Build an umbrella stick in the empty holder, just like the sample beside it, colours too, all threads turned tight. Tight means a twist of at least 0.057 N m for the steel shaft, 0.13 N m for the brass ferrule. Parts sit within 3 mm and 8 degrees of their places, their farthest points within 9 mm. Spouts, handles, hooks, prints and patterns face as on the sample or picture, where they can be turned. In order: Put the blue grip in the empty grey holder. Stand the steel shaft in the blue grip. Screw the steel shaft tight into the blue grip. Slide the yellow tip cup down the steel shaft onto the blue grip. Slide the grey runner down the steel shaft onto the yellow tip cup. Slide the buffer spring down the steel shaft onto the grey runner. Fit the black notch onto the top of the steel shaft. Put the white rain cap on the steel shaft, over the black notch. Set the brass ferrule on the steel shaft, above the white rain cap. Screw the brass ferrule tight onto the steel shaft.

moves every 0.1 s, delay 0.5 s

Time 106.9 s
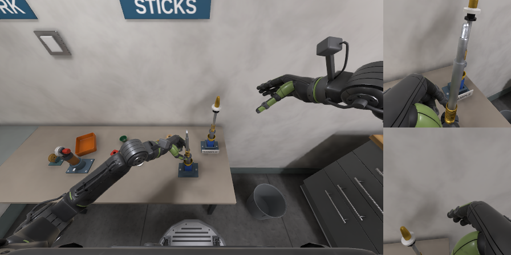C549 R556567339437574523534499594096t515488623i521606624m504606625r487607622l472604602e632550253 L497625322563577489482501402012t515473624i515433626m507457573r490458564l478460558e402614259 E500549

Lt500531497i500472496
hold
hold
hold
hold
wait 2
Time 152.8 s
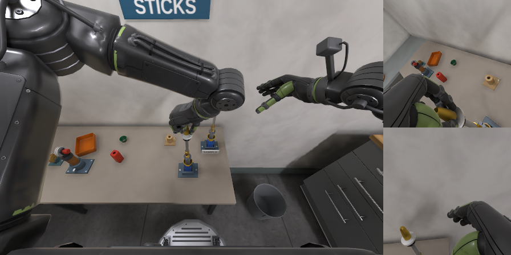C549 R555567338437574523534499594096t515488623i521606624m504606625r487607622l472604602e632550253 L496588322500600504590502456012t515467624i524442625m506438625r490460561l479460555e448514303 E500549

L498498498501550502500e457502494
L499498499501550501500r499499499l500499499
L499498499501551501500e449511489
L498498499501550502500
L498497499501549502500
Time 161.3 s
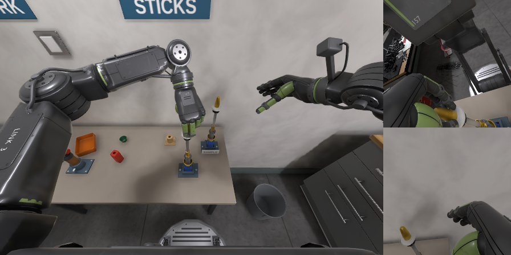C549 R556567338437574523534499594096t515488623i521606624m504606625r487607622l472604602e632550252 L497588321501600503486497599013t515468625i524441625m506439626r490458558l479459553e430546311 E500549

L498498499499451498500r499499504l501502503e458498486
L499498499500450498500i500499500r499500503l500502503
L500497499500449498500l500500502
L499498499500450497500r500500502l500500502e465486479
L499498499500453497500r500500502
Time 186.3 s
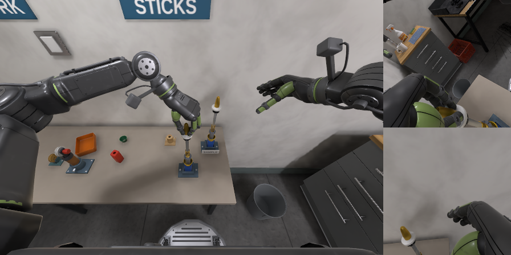C549 R556567338437574523534499594096t515488623i521606624m504606625r487607622l472604602e632550252 L497589322500600504407499537002t528462623i524442625m505447623r490457556l478458551e406550302 E500549

Lt499505500i500495499m500494500
Lt491512501i500491499m500485501r500501502l500501504
Lt486514502m501484502r500501506l500501503
Lt488508501i500496500m501489502r500501505l501502506
Lt493502500m501497501l500500503
Lt497499500r500500502l500500503
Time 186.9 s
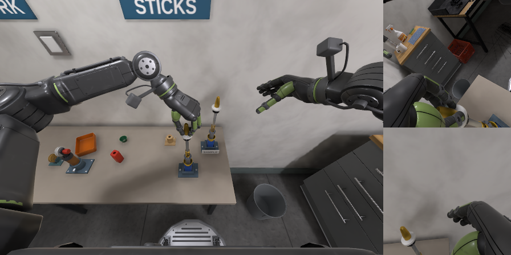C549 R556567338437574523534499594096t515488623i521606624m504606625r487607622l472604602e632550252 L497589322500600504407499537008t530464623i524438626m505444623r490459556l478458551e407550302 E500549

L499498499t498503500i500496500m500498500r500500502l500500502
L499493499
L499485499r500500502
L499475499r500500502l500500501
L499466499r500500502e503481500
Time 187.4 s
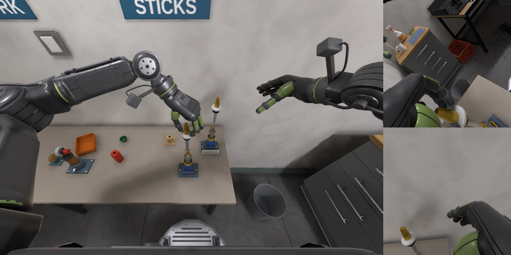C549 R556567338437574523534499594096t515488623i521606624m504606625r487607622l472604602e632550253 L497589322500600503407499537029t516475624i524432625m506431625r490460562l478460557e407550302 E500549

L498463499r500500502
L499464498l501501501
L499472499
L499481499
L499491499
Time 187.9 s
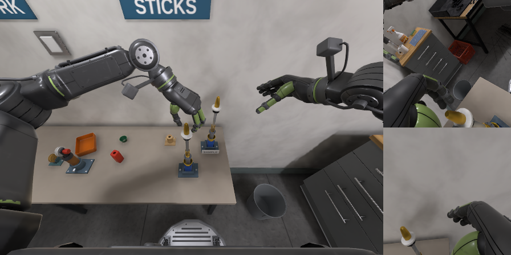C549 R556567338437574523534499594096t515488623i521606624m504606625r487607622l472604602e632550252 L497579322500600503407499537035t515478624i524428625m506428625r490460565l478460559e408545302 E500549

hold
L498499499
hold
hold
hold
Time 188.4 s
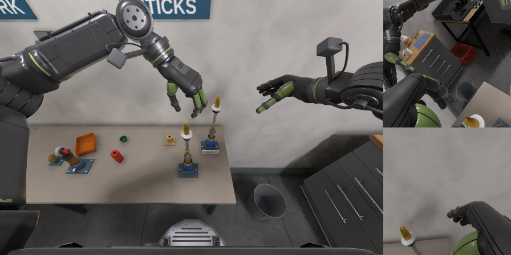C549 R556567338437574523534499594096t515488623i521606624m504606625r487607622l472604602e632550253 L497566322500600504407498537035t515478624i524427625m506428625r490460566l479461560e409539303 E500549

hold
hold
hold
hold
hold
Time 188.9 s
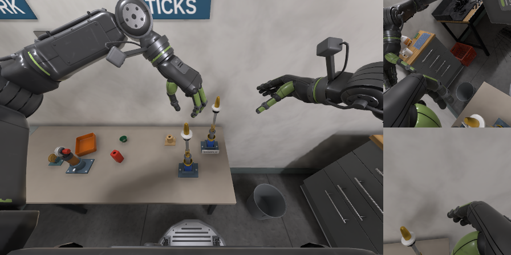C549 R556567338437574523534499594096t515488623i521606624m504606625r487607622l472604602e632550253 L497566322500600504407498537035t515478624i524427625m506428625r490460566l479461560e409539302 E500549

hold
hold
hold
hold
hold
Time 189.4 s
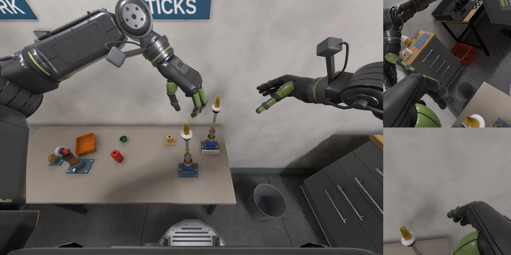C549 R556567338437574523534499594096t515488623i521606624m504606625r487607622l472604602e632550253 L497566322500600504407498537035t515478624i524427625m506428625r490460566l479461560e409539302 E500549

done
